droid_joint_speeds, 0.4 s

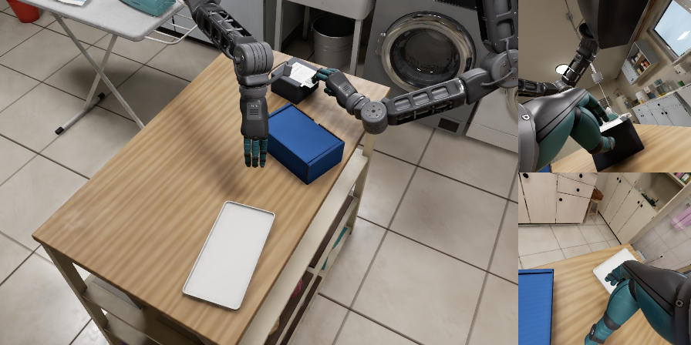R joints 55 34 -67 95 49 -73 30, 556 -103 988, -20 -11 -97, 89 40 -23, 96, tips 16 -11 123, 21 106 124, 4 106 125, -12 107 121. L joints 16 34 -68 97 132 -60 -104, 184 -53 920, -45 -69 -57, 17 56 -81, 30, tips 15 -24 124, 21 -69 126, 4 -69 125, -13 -70 122. Torso joints 637. Base. Camera 1308 248 1837, -59 -28 -76, -41 91 -1

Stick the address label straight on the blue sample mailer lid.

[0.00, 0.00, 0.00, 0.00, 0.00, 0.00, 0.00, 0.39, 0.000, 0.047, 0.001, 0.000, -0.047, 0.002, 0.000, -0.045, 0.000, 0.000, -0.047, 0.000, 0.04, -0.12, -0.08, -0.03, -0.04, 0.11, 0.04, 0.81, 0.003, -0.010, -0.001, 0.000, 0.013, -0.001, 0.000, 0.006, 0.000, 0.000, 0.011, 0.000, -0.001, 0.000, 0.000, 0.000]
